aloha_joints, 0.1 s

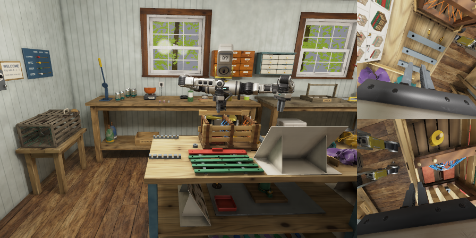R joints 103 15 -91 103 -77 89 -22, 365 6 1048, 0 0 -100, 94 34 0, 8. L joints 124 83 -106 105 -82 107 -38, 360 431 1092, 0 0 -100, -87 -50 0, 19. Torso joints 436. Base. Camera 1836 138 1403, -92 -28 -28, -30 96 1
[2.166, 1.454, -1.844, 1.825, -1.424, 1.862, -0.669, 0.17, 1.804, 0.266, -1.597, 1.804, -1.346, 1.554, -0.379, 0.07, 0.436, 0.000, 0.000, 0.000]

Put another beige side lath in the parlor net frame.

[2.166, 1.454, -1.844, 1.826, -1.424, 1.862, -0.669, 0.17, 1.795, 0.266, -1.604, 1.807, -1.357, 1.545, -0.378, 0.00, 0.436, 0.000, 0.000, 0.000]
